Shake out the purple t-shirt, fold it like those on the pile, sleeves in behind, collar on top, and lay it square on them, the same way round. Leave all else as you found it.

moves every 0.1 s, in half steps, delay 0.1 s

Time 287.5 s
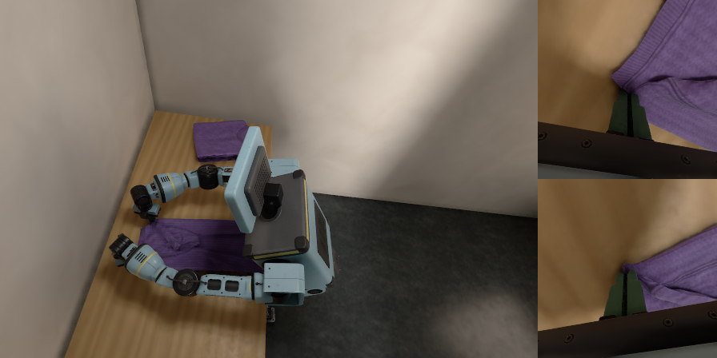C553 R411858437511599498598489483003e475802469 L407857379508600503595491531003e471799343

R500502500
L502508499
R503504501 L503506501
R504504499 L503506501
R504504499 L506506501
R504504499
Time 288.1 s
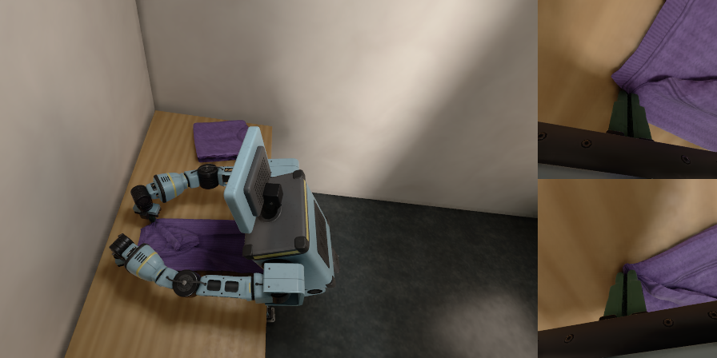C553 R412858437510599498598489483003e475802470 L407857379508600503595492531003e471799342

R504506499500500500500 L504506499
R503506498
L503506501
hold
L503506501
hold
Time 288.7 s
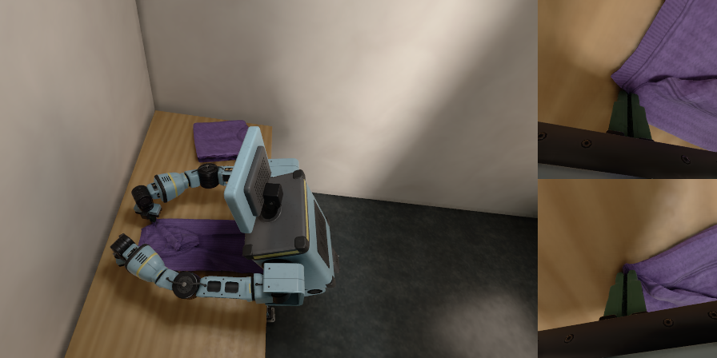C553 R412858437510599498598490483003e476803472 L408857379508600503595492531003e471800341

hold
R504494499501500504500 L504496499499502503500
R507482500502500511500 L509486499498504508500
R511468502502498518500 L515472497495506515500
R516458502503496522500 L521462498493508519500
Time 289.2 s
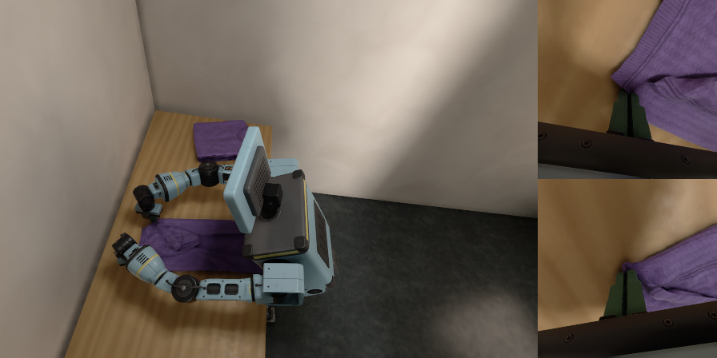C553 R413856437506600499598494483003e476804476 L409856379505600502595495530003e471800336

R518456502504496524500e511490560 L522458500494510520500e506482443
R518458502504496524500 L521460498495510522500
R520458501502494525500 L523460499495508525500
R523460502502494525500 L526462500495508525500
R526462502502496525500 L529462500495510525500
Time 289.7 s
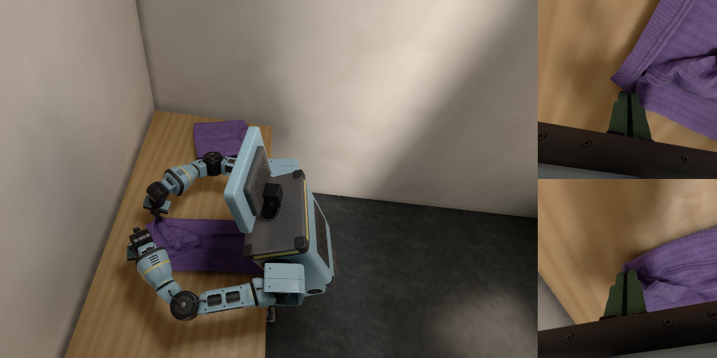C553 R418845437483599502598517488003e479802491 L415845379483599497596517522003e473797321

R526464500502496525500 L529464500495510525500
R522474500503496519500 L524472501496506519500
R514482500502496513500 L518480502496504512500
R507492500 L508490502499502506500
R503498501
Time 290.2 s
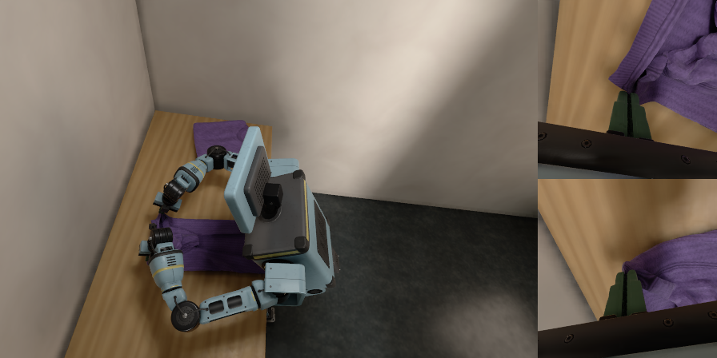C553 R424836437463593503593537492003e483801500 L422836379464593495592537514003e475794312

L500500500500500500500
hold
L500500500
hold
L497500499
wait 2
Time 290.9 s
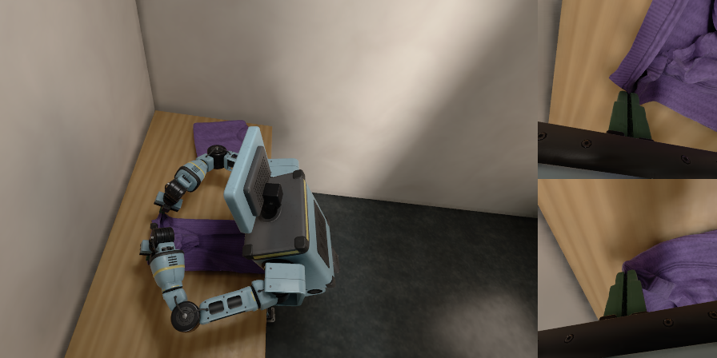C553 R425836438463593503593537492003e483801500 L422836379463593495592537514003e475794312

hold
R503496501501498509500 L502498499498502508500
R506492501501498516500 L506494498498504516500
R510490501501496523500 L512490500498506523500
R514488500501494528500 L514488500497508528500
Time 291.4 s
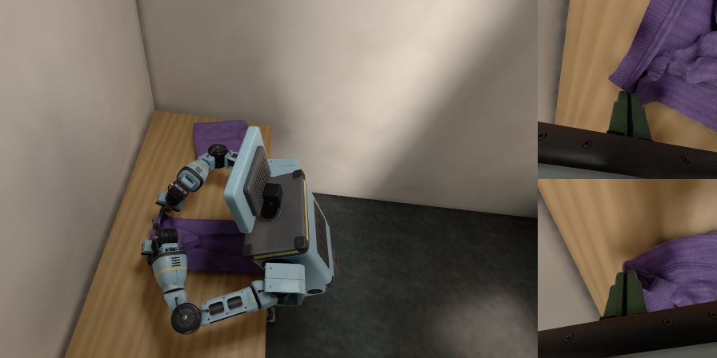C553 R425835438455589503589545493003e484801502 L423835379456589495589545511003e476794311

R517486501501494531500 L516486499498508530500
R518486502501494531500 L516486499498508530500e509496477
R519490500501494531500 L519490500496508531500e508498480
R519492500501494531500 L520490501496508531500e508504483
R520492501501496531500 L522492500498508530500e509508485
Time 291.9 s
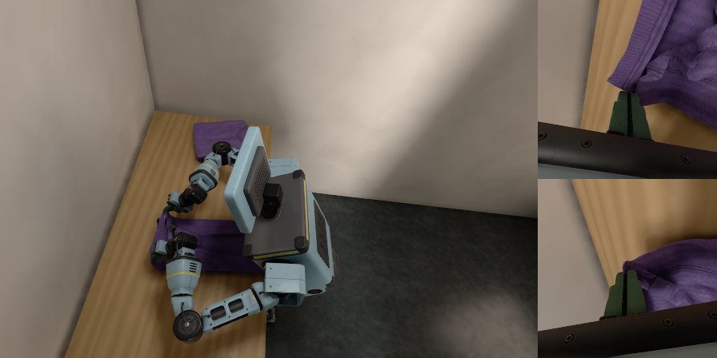C553 R430831438432573500573568499003e488804509 L428831379431573497573569503003e478794304

R523494502499496532500 L522494500499508532500e510510482
R524494501499494532500 L524496501499508532500
R524494501499494532500 L526496500501508531500
R524492501499494532500 L528494499501508531500
R526494500498494530500 L528494499501508531500
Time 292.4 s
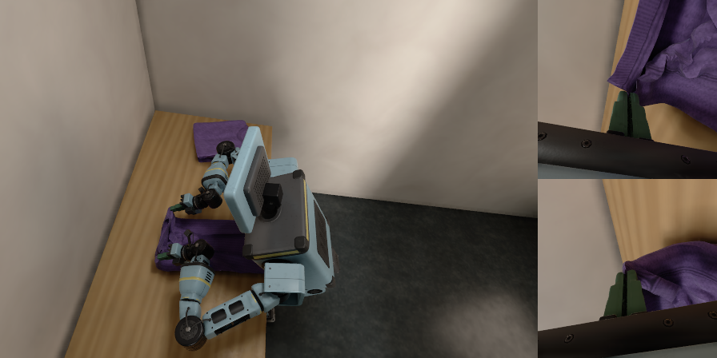C553 R437830438413550496549587502003e494808515 L434830379413550503550587499003e481797300

R522496500498496526500e516514513 L523496499500506526500
R516498502499498517500 L517496501500504519500
R508498502501498509500 L508498502501502509500
R503500501499500503500 L503500501
hold
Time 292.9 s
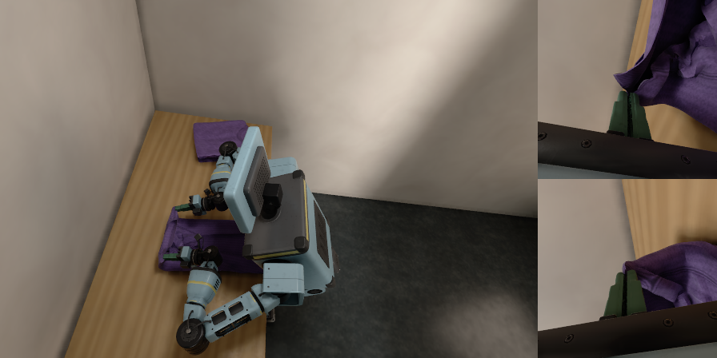C553 R441829438406534493534594503003e498812518 L439829379406534508534594497003e483801298

R499500498
hold
R500496500 L500498500
R500484500501500502500e518524498 L500486500e517528493
R500468500e533536492 L500466500499500503500e532548491
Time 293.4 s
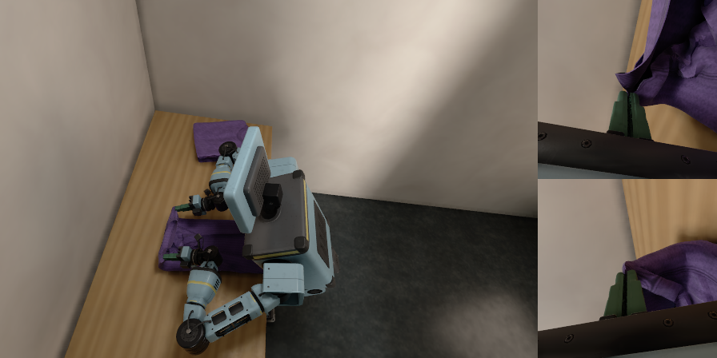C553 R441828438406534493534594503003e498812518 L439828379406534508534594497003e483801298

R498454501499500503500e536526489 L499452498e538542496
R499444503e531514485 L499446498e537530502
R501446502e527506482 L500446500e533520507
R500454500e524500482 L501454502e532512508
R500462500e526500481 L500462500e534512511
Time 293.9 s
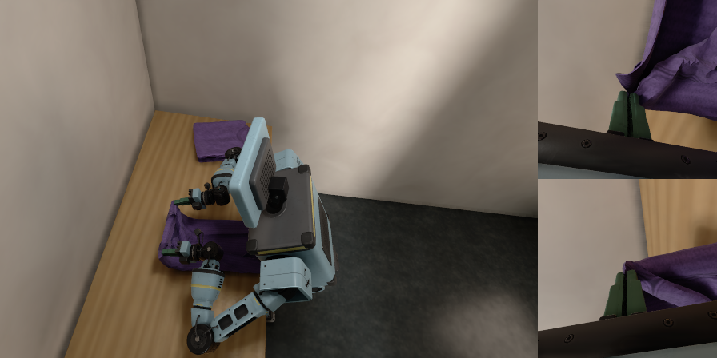C553 R441814438406533493533594503003e506817515 L439814379406534508534594497003e492810298

R500472500500502500500e533502481 L500472500e541516511
R500490500e536510481 L501490502500502500500e544524512
R501504502e524516489 L500504500e527524508
R501506502500500500500e509512496 L500506500500500500500e509514503
Re499504498 Le499504503
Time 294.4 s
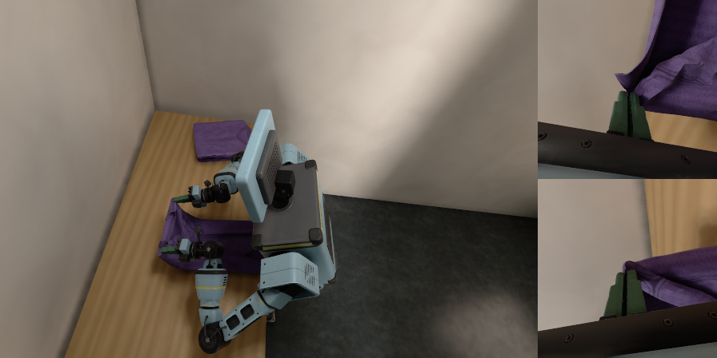C553 R441811438406534494534594503003e514819510 L439811379407535508534594497003e501815301

hold
hold
hold
R500498500
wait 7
B499500500
B493500500
